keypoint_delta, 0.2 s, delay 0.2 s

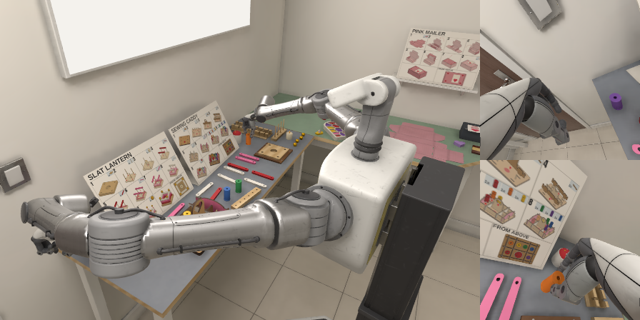R 62 815 1597, 0 100 0, -64 0 77, 13, tips 15 29 134, 17 68 135, 7 49 67, -11 40 67. L -521 747 671, 0 100 0, 98 0 -22, 6, tips 17 -34 123, 18 -67 124, 7 -47 80, -11 -43 71. Base. Camera 1720, 1 52 85, 100 -2 0

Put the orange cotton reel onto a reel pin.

R482492456492501509507501489t503533487i505468486m500499501r500500500 L500500500496500501505500499t500500500i500501500m500500500r500500500 B500500500
